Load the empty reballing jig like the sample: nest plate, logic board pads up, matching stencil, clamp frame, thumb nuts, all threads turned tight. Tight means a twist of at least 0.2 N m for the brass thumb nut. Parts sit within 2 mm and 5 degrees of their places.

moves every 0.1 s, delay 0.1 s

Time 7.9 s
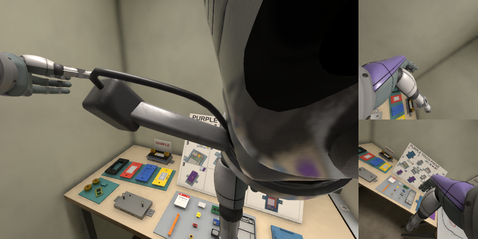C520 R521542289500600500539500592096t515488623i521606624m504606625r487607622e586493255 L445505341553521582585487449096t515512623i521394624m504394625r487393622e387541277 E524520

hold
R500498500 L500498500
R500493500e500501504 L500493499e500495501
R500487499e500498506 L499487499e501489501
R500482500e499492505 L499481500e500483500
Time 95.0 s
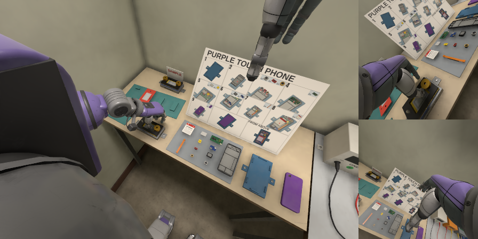C556 R537535310500600500549500587096t515488623i521606624m504606625r487607622e595496262 L478638340501600500419501442016t512475624i515431626m506457574r490460566e400567286 E530556

L501500487t504503501
L508501488t504504501i501504499
L509501486i502508499
L507501484i503511499
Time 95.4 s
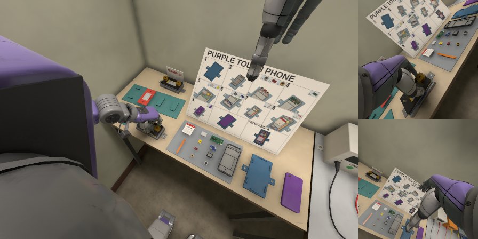C556 R537535310500600500549500587096t515488623i521606624m504606625r487607622e595496262 L476638334501600501419501442021t515475625i513422626m506457574r490460566e397565281 E530556

L507501486i502514498
L517501501i502515498
L526500516i501512498
L516499518i500501500
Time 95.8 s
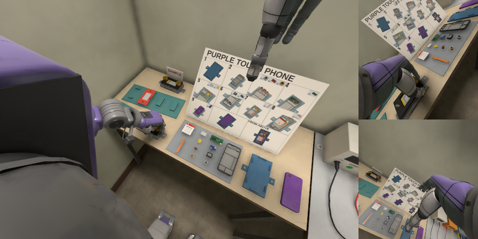C556 R537535310500600500549500587096t515488623i521606624m504606625r487607622e595496263 L481638331501600500419501442015t515475625i516433625m506457574r490460566e399569281 E530556

L500500513i499496501
L492500511t498497499i499494501
L491500513t495496499e498496503
L492500516t491495499
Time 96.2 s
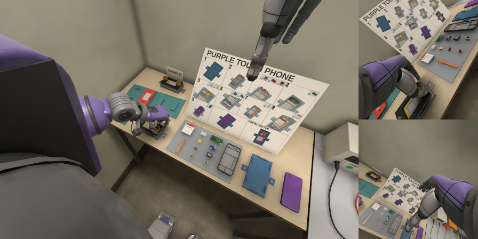C556 R537535310500600500549500587096t515488623i521606624m504606625r487607622e595496263 L483638337501600499419500442021t523480625i516432625m506457574r490460566e402571285 E530556

L491500515t489492498
L482500502t488487498
L474500485t494487498
L484500481t501498500
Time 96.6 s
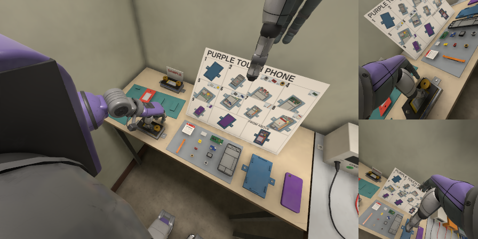C556 R537535310500600500549500587096t515488623i521606624m504606625r487607622e595496262 L477638338501600500419501442015t512474624i515431625m506457574r490460566e397565283 E530556

L501500487t504502501
L509501488t504504501
L510501486i502508499
L507501484i502511499
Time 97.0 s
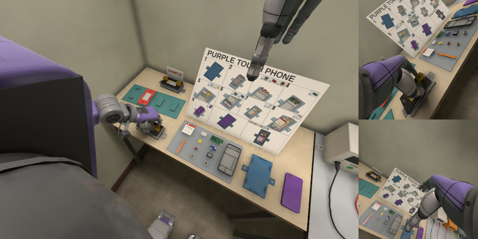C556 R537535310500600500549500587096t515488623i521606624m504606625r487607622e595496262 L476638334501600501419501442020t514474624i513422626m506457574r490460566e397565281 E530556

L505500484i503514499
L502495490i502516498
L500489498i501514498
L502488512
